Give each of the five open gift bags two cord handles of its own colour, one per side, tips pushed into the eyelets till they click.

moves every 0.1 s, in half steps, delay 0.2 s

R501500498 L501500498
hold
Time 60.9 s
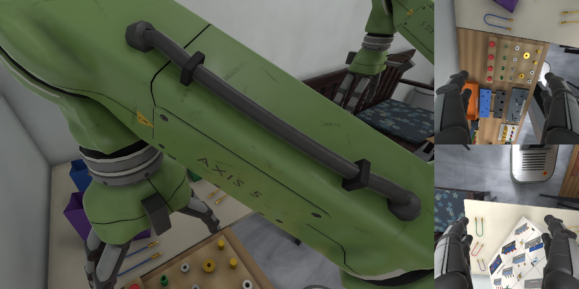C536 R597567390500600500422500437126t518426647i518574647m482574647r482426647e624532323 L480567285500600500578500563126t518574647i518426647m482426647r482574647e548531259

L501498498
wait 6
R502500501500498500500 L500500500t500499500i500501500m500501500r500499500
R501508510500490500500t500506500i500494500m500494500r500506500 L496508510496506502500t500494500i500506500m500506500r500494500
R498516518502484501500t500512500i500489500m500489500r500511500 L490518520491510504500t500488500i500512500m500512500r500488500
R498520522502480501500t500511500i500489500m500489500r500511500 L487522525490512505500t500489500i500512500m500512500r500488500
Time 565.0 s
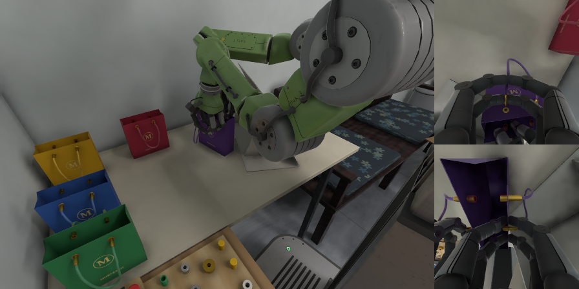C536 R505592421522595478569501573000t518496646i518508646m482508646r482495646e562527403 L489596404487599512429483568000t518507631i518495631m482491630r482508630e529549328

L515498514
Ri500477487m500478488r500520488 L518498516
L520498517
Rt500511495r500518490 L518498516
Rt500513493i500477488m500477488r500519488 L513500513
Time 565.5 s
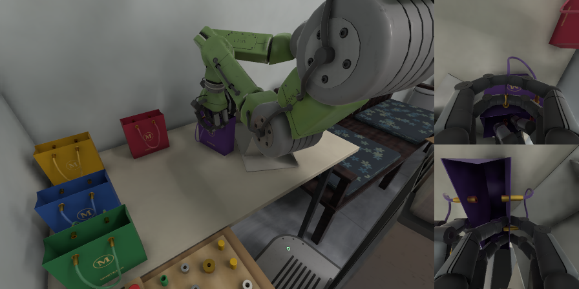C536 R506593422523595479569500573000t518497645i518510646m482510646r482498645e562527403 L492596407487598512429483568000t518507631i518495631m482491630r482508630e529549330

hold
hold
hold
hold
L505502503t500478481i500532469m500531472r500469472
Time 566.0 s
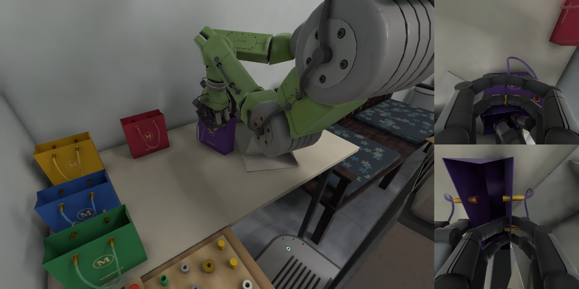C536 R506593422523595479568500573000t518499645i518511646m482511646r482499645e562527403 L493596408487598512429483568000t518507631i518495631m482491630r482508630e529549331

L501502498t500479482i500531471m500531474r500470474
L498502496t501479483i500531472m500530475r500470475
L496502495t501480483i500530472r500471475
L498500496i500530473m500529476r500471476
hold
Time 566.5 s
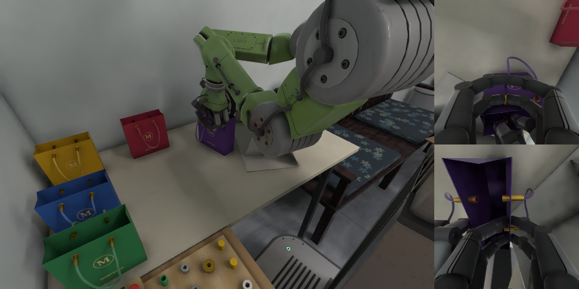C536 R506593422522595479568500573000t518498645i518510646m482510646r482498645e562527403 L493596408488599512429483568000t518507631i518495631m482491630r482508630e529549330

L501500498t500480484i500529474m500528477r500472477
hold
hold
hold
Rt500507496i500487494m500487495r500512494 Lt500483486i500526477m500525480r500475480
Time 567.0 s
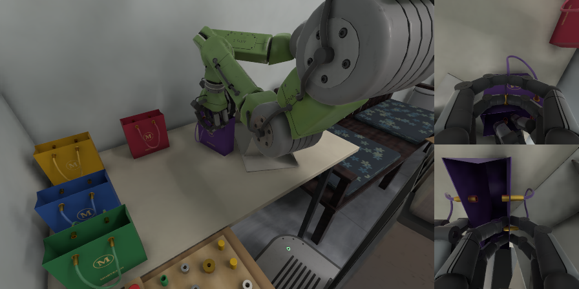C536 R505593421522595478568500573000t518498645i518510646m482510646r482497645e562527403 L492596407488599512429483568000t518507631i518495631m482491630r482508630e529549330

Rt500501500i500499500m500499500r500501500 Lt500496494i500510489m500511491r500490491
Rt500499500i500501500m500501500r500499500 Lt500514499i500486498m500489499r500511499
Rt500499500i500501500m500501500r500499500 Lt500521501i500476499m500480500r500521500
Rt500498499i500502499m500502499r500498499 Lt500522503i500473502m500477502r500523502
Rt500498500i500502500m500502500 Lt500511501i500484501m500486501r500514501
Rt500489500i500508500m500508500r500489500 Lt500503500i500494500m500495500
Rt500484501i500513501m500513501r500484501
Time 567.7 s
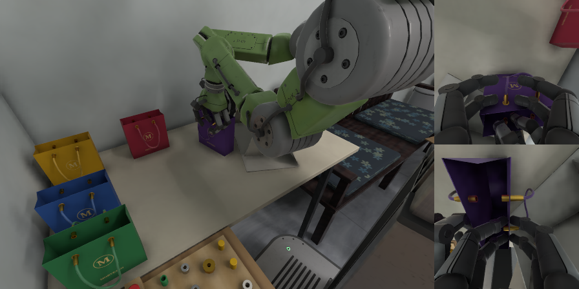C536 R505593421522595478568501573001t518495646i518512646m482512646r482495646e562527403 L492596407488599512429483568035t518527632i518476630m482475630r482525630e529549330

Rt500486500i500511500r500485501 Lt500499499i500501500r500499500
Rt500492500i500505500m500506500r500491501 Lr500499500
Ri500500499m500501500
Rt500498501i500499500m500499500
Rr500499500
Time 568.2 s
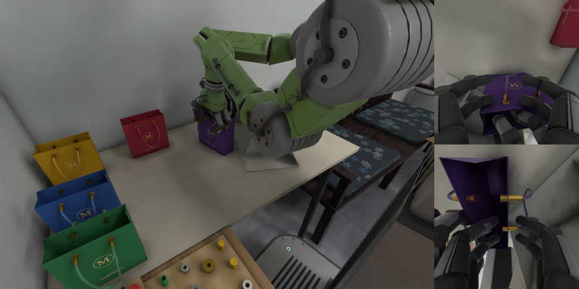C536 R506593421522595478569501573029t518479646i518524647m482524647r482479646e562527403 L492596407487599512429483568043t518530631i518470630m482470630r482530630e529549330

hold
hold
hold
L500490496r500500501
L496472488
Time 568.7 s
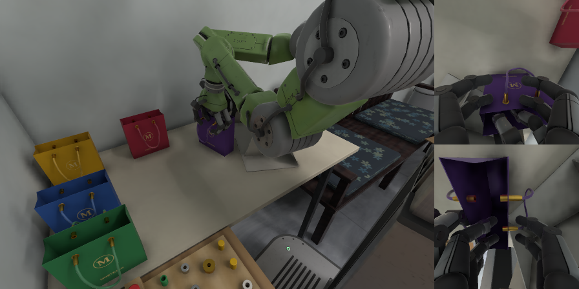C536 R506593421522595478569501573030t518477647i518523646m482523647r482477646e562527403 L492596407488599512429483568043t518529631i518471630m482470630r482529630e529549330

R503490499 L484452473
R506472499 L464436456
R504450498 L451432447r500500499
R502430494499500502500 L450442452
R502430494e500450500 L463462465e492492502
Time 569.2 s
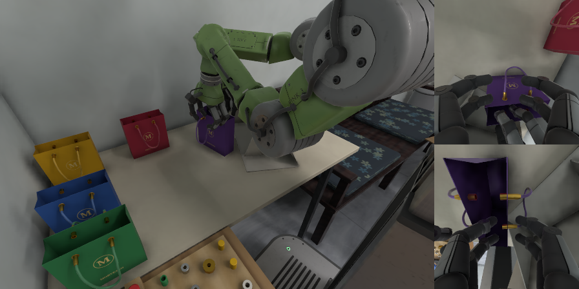C536 R506590421522595478569501573030t518477647i518523646m482523647r482477646e562526403 L488587402488598512429483568043t518529631i518471630m482470630r482530631e529547328

R500446500501500498500 L483484482
R500466504
R502486504499500497500e492478505 Le498502503
L502498501
hold
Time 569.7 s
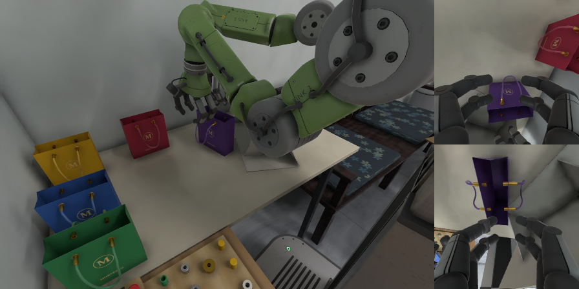C536 R506576421522595479569501573030t518477647i518523646m482523647r482477646e562516403 L480579394488599512429483568043t518529631i518471630m482470630r482530630e528545327

hold
hold
hold
hold
hold
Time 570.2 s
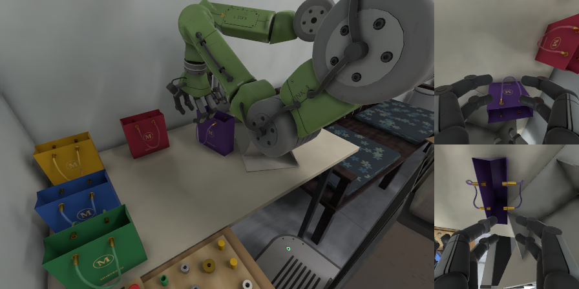C536 R506575421523595478569500573030t518477647i518523646m482523647r482477646e562515403 L480579395487599512429483568043t518529631i518471630m482470630r482530630e528546327

hold
hold
hold
hold
hold
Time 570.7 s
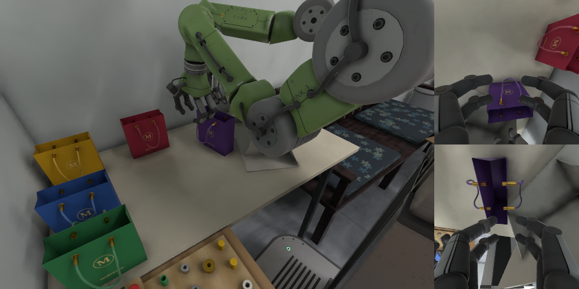C536 R506575421523595478569500573030t518477647i518523646m482523647r482477646e562515403 L480579395488599512429483568043t518529631i518471630m482470630r482530630e527546327

hold
hold
hold
hold
hold
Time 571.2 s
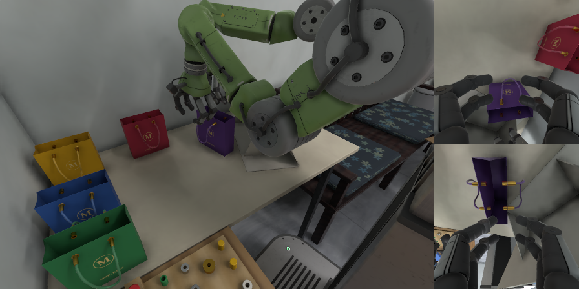C536 R506575421523595478569500573030t518477647i518523646m482523647r482477646e562515403 L480579395488599512429483568043t518529631i518471630m482470630r482530630e527546327

hold
hold
hold
hold
hold
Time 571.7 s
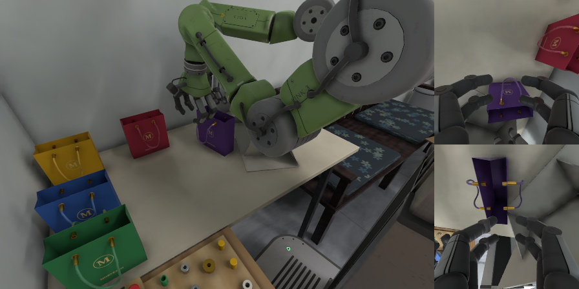C536 R506575421523595478569500573030t518477647i518523646m482523647r482477646e562515403 L480579395488599512429483568043t518529631i518471630m482470630r482530630e527546327

hold
hold
hold
hold
hold
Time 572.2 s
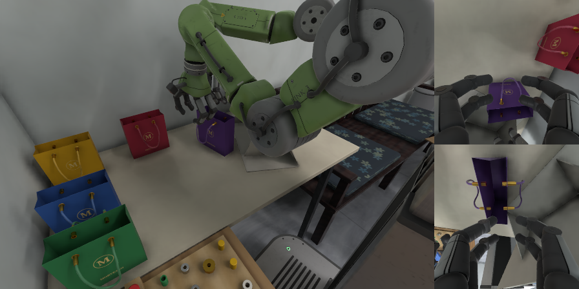C536 R506575421523595478569500573030t518477647i518523646m482523647r482477646e562515403 L480579395488599512429483568043t518529631i518471630m482470630r482530630e527546327

done
